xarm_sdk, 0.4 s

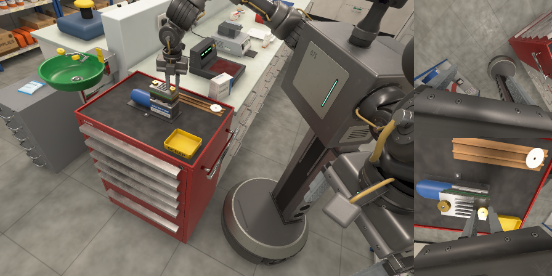R 582 -219 1048, 0 0 -100, -96 29 0, 23. L 420 478 1255, 0 0 -100, 0 -100 0, 110. Camera 664 564 1576, -22 -66 -72, -97 21 10
right.set_servo_cartesian([582.2, -218.8, 1048.1, 179.9, 0.0, -106.6])
right.set_gripper_position(180)
left.set_servo_cartesian([420.3, 478.2, 1255.4, 180.0, 0.0, 0.0])
left.set_gripper_position(850)

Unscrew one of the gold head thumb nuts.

right.set_servo_cartesian([582.7, -219.5, 1048.0, 179.9, 0.1, -51.3])
right.set_gripper_position(1)
left.set_servo_cartesian([420.3, 478.0, 1255.6, 180.0, 0.0, 0.0])
